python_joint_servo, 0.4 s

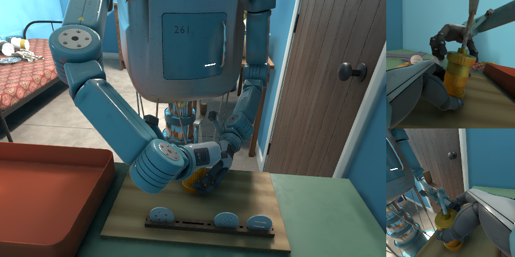R joints 69 21 -91 47 139 -85 -52, 403 -93 115, -78 13 -61, 15 99 3, 68, tips 15 5 124, 21 88 125, 4 88 125. L joints 8 9 -43 84 57 -11 8, 395 -90 28, 3 -85 -53, -98 9 -20, 54, tips 17 -14 124, 21 -82 125, 4 -85 126. Torso joints 339. Base. Camera 881 -296 490, -80 32 -51, 35 93 3
right.servo_j([1.196, 0.361, -1.590, 0.817, 2.427, -1.482, -0.913])
right.gripper.move(0.068)
right.move_thumb(0.015, 0.005, 0.124)
right.move_index(0.021, 0.088, 0.125)
right.move_middle(0.004, 0.088, 0.125)
left.servo_j([0.135, 0.153, -0.749, 1.463, 1.002, -0.190, 0.142])
left.gripper.move(0.054)
left.move_thumb(0.017, -0.014, 0.124)
left.move_index(0.021, -0.082, 0.125)
left.move_middle(0.004, -0.085, 0.126)
torso.move(0.339)
base.move(0.000, 0.000, 0.000)

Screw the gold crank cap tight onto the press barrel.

right.servo_j([1.195, 0.366, -1.588, 0.825, 2.426, -1.474, -0.909])
right.gripper.move(0.058)
right.move_thumb(0.016, 0.011, 0.124)
right.move_index(0.021, 0.083, 0.125)
right.move_middle(0.004, 0.083, 0.125)
left.servo_j([0.138, 0.158, -0.757, 1.461, 1.009, -0.179, 0.138])
left.gripper.move(0.039)
left.move_thumb(0.017, -0.047, 0.116)
left.move_index(0.020, -0.060, 0.121)
left.move_middle(0.004, -0.072, 0.124)
